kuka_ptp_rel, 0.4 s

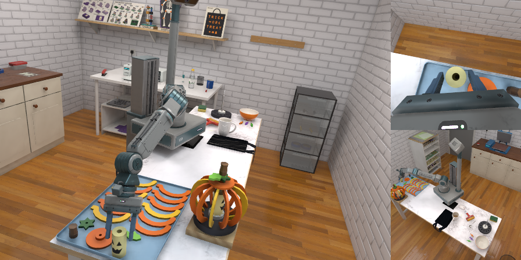R joints 52 75 -37 49 59 39 145, 396 -734 78, 26 -44 -86, -86 -51 0, 60. Torso joints 566. Base. Camera 893 -1237 738, -44 81 -38, 85 52 11

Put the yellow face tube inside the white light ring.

PTP_REL {A1 0.28, A2 1.02, A3 0.44, A4 -0.52, A5 0.21, A6 -0.70, A7 -0.19}
